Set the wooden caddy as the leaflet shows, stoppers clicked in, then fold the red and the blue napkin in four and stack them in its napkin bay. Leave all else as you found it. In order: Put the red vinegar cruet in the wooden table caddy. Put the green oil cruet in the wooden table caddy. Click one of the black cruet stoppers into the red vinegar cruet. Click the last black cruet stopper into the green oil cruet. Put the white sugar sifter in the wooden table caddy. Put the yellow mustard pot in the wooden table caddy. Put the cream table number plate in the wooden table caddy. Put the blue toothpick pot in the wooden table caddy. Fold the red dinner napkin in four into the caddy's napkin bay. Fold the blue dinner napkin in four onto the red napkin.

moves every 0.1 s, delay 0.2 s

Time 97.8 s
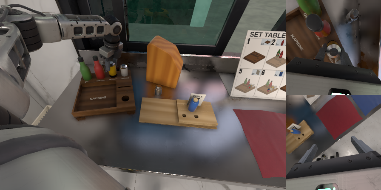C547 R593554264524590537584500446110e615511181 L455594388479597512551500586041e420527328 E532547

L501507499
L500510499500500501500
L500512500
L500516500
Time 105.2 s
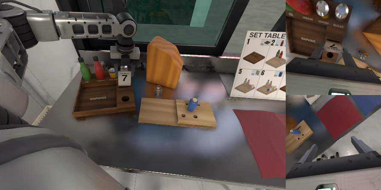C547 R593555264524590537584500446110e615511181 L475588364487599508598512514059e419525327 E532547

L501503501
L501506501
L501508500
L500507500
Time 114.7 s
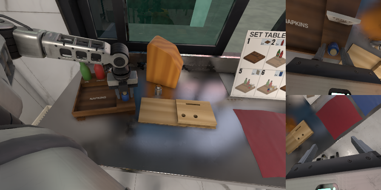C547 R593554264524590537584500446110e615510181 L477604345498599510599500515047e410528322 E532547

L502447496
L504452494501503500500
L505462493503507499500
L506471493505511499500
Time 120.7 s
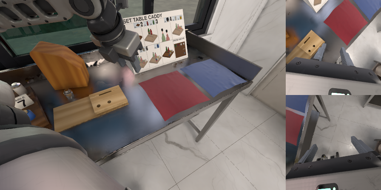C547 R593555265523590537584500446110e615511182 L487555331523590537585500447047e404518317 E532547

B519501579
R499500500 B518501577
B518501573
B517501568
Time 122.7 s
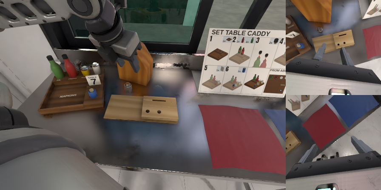C547 R591555270521590538587500451110e617511188 L482555330521590538588500452047e399518312 E529547

E397505
E412504
E444503
hold
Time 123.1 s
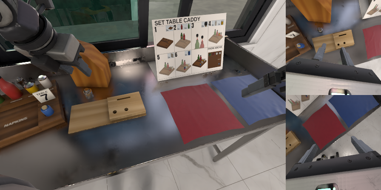C549 R566555304504590543600500490110e623510240 L442555316504590543600500491047e374517266 E506548

hold
hold
hold
hold
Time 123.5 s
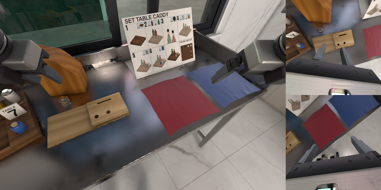C549 R559554311500590544600500500110e621510252 L434555311500590543600500500047e371517255 E500549

hold
R500508509497507502492 L516509505499506501500
R499516518493514504483 L532518510497511502497
R499520522492516505500 L538523512496513502500
R499519521492516505492 L538522512497514501500
R499518520493516505500 L537521510497514501500
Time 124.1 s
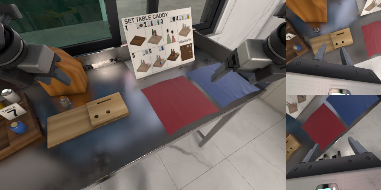C549 R558559316502593537599503487093e618508259 L443560314502591541599502490044e376516266 E500549

R498519521493516505491 L537521511497514502500e524499534
R499519521492516505500 L538521512497514502500e527500533
R499518521492516505492 L538521511497514502497e528503531
R498518520493516505500 L537521510497514502500e530506529
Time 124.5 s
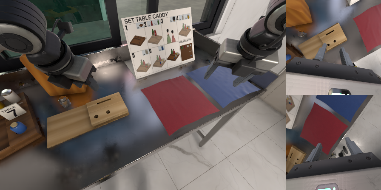C549 R558567325503597526592507462076e613508269 L459569318507593535595504469044e387516281 E500549

R497518520493516505492 L537521511497513502500e531506527
R498518521493516505500 L537521511497513501500
R498518521493516505491 L537521511497514501500
R498518520493516505500 L536521511497514502500
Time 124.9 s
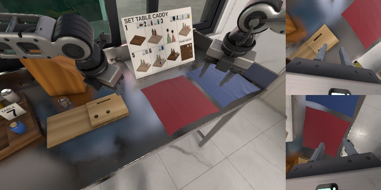C549 R557575334500599514580508440060e607509278 L475578323511595529587505450041e401519293 E500549

R497517520493516505492 L537521511497514502497
R498515517492516505500 L537521510497513502500
R498514514492515505491 L536521510497513501496
R498513511493515505500e489506510 L536521511497514501500e538512510
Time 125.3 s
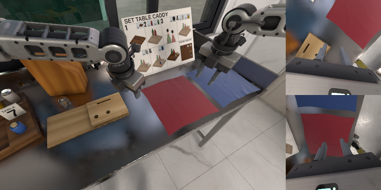C549 R556583342495600503562505422043e601514285 L491588328513597521574504433041e417524301 E500549

R498514509494515505500 L536521511497514502500e539513508
R498522512496510503500 L537521510497513502500e543515506
R499534515 L537521510497513501497e543515503
R499541512 L535521511497513501500
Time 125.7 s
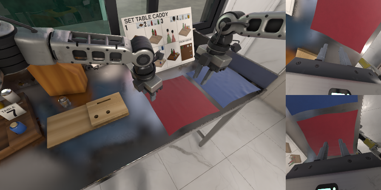C549 R555589347487599494543500410034e596518290 L507597333514598513559502419037e434530305 E500549

R500540508 L531520510498512501500
R500524503 L519512505499507501500
R500508501
L499499501
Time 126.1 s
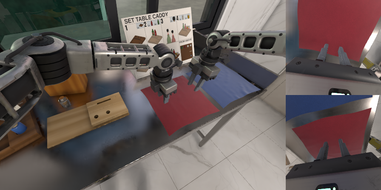C549 R555606352487599493542499409034e591527294 L522606336514599506543500410034e450537304 E500549

hold
R500501500 L500501501
R500509500500501500500 L500509500500501500500
R499517500500502500500 L499517500500502500500
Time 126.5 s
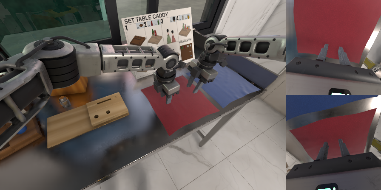C549 R555606352487599494542500409034e591527294 L522606337513599506543500410034e450537304 E500549

R499519500500502500500 L499519500500502500500
R499516500 L499517500
R500512500 L500512500
R500508500500500500493 L500508500500500500493
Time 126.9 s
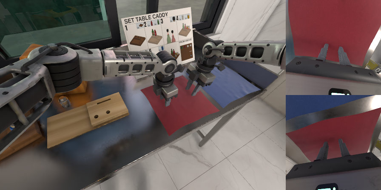C549 R554613352487599494540500408034e589531295 L522613337514599506541500409034e451541303 E500549

hold
R500503499500500500490 L499503500500500500490
R500503500500499500490 L499503500500499500490
R500503500499499500490 L499503500500499500494
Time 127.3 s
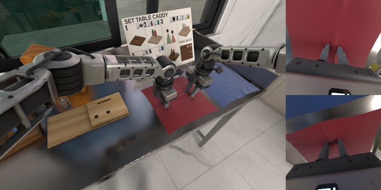C549 R554615352487599494540500408022e589532295 L522615337514599506540500409017e452542303 E500549

hold
R500503499500499500494 L499503501500499500496
R501503499500499500494
R501503499499499500505 L499503500499499501503
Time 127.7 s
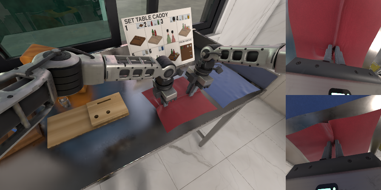C549 R554615352487599494541500409003e589532296 L522615337514599506541500409005e451542303 E500549

hold
hold
R500503500500500500500 L500503500500500500500
R500503500500500500495 L500503500500500500495
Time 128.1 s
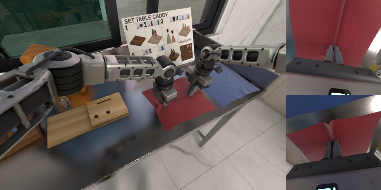C549 R554615352487599494542500409006e589532296 L522615337513599506542500409006e452542303 E500549

hold
hold
hold
hold
hold
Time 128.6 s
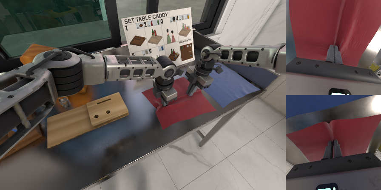C549 R554615352487599494542500409001e589532296 L522615337514599506542500409002e452542303 E500549

R501500500 L499500501
R501494500 L499494501
R500491500 L499491500
hold
hold
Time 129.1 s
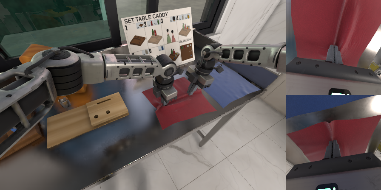C549 R554613352487599494542500409001e589530295 L522613337514599506542500409002e451541303 E500549

L500500500
hold
R500490500 L500490500
R501472500 L500472500e495482503
R500458500 L500459500e494474504
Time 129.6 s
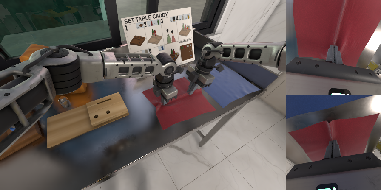C549 R554611352487599493542500409001e590530295 L522611337514599506542500409002e451540304 E500549

R500455500 L500455500e496473503
R500456500499501500500 L499456500499499500500
R499456499499503500500 L498456500499497500500
R496460497498508499500 L496461498498494499500
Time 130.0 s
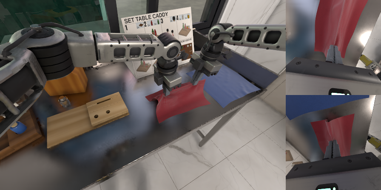C549 R554592352486599494541500409001e593520293 L522592337514599506543500410002e448529305 E500549

R494468495497513499500e498480498 L495468497497490498500
R492477493496517499500e497483499 L493476497496488498500
R491481493495518499500e498490499 L492481497496488498500
R491484493495517499500e498492499 L492484497497488498500
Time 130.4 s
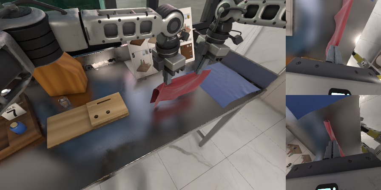C549 R552578350486599492525496403001e593512291 L519578336515599504554495416002e445522305 E500549

R491485493495517499500 L492486496496488497500
R490487492495518500500 L492486496496488497500
R490487492496518500500 L492486496497488497500
R490488491496517500500 L491488496497488497500
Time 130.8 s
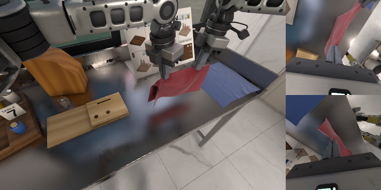C549 R548571347485598489498488401001e592509291 L516571334519598502568488428002e439520305 E500549

R489488491495517501500 L490489496497489496500
R486489490495518502500 L490489496497490496500
R485489490495518501500 L490489495497490496500
R485490489496517501500 L490490494497490497500e484495497
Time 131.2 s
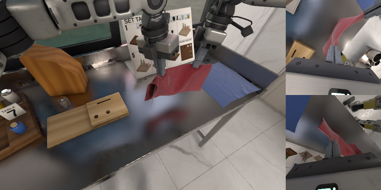C549 R543566343480597487473482406001e593506289 L512566332524597501578482440002e432518304 E500549

R484491488496517502500 L489491495497491496500e482494496
R484492487496518503500 L489492495497491496500e482497496
R483492488495518503500 L489493494497491496500
R482493488495517503500 L489493494498492496500
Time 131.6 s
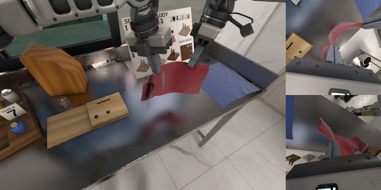C549 R536562338474596487450475417001e594503288 L507562330529596501585475453002e424517303 E500549

R482494488496517503500 L489495494498492496500
R482496488496517504500e503492494 L489496493498491495500
R482497488496517504500e503493494 L490497493497492494500
R481497488496517504500 L489497494497492494500
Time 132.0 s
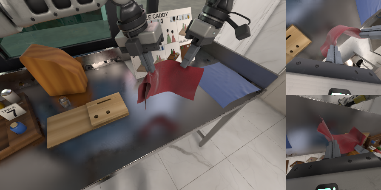C549 R528559332466593488432467434001e595501286 L502559327535594502588468465002e416517300 E500549

R480497487496517505500 L489498493498492495500
R480498487497517506500 L489498493499493495500
R480498488497517506500 L490498493498493494500
R479498488497517505500 L490498493498492494500
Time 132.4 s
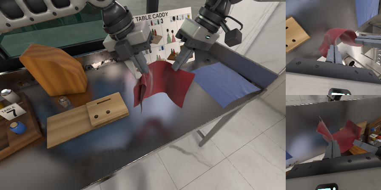C549 R521558328458591492422460453001e596499284 L498558325542591504588461475002e409518298 E500549

R479499488498517505500 L491499492499492494500
R479500489499518505500 L492500492499492494500
R479500490499518505500 L494500493499492495500
R478500491499517505500e490482497 L496500493499491495500
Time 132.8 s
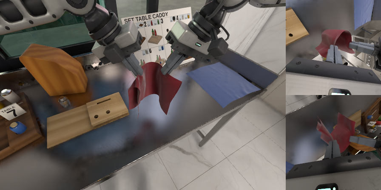C549 R510558322450586503415451478001e597496281 L494558321550586508586451488002e399521292 E500549

R477500491499517505500 L497500493500490495500
R482500493499514504500 L498500494500492496500
R492500496
hold
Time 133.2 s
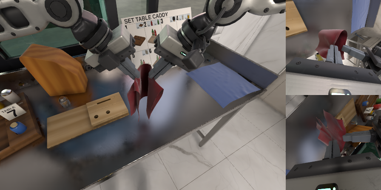C549 R501558318446583514416446499001e592488280 L492558318554583514584445499002e394522289 E500549

R501500501
hold
hold
hold
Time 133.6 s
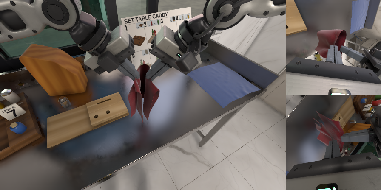C549 R501558318446583515416445500001e592487280 L492558318555583515583445500002e394522289 E500549

hold
B498500498
B492500490
B482500477
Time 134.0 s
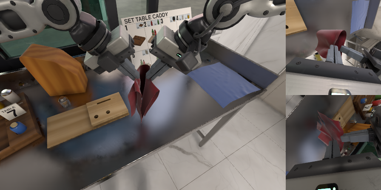C549 R501558318446583515416445500001e592487280 L492558318555583514583445500002e394522288 E500549

R501499498501501500500 B471501463
L501499498 B460502452
R501499498 B452502442
B447503434
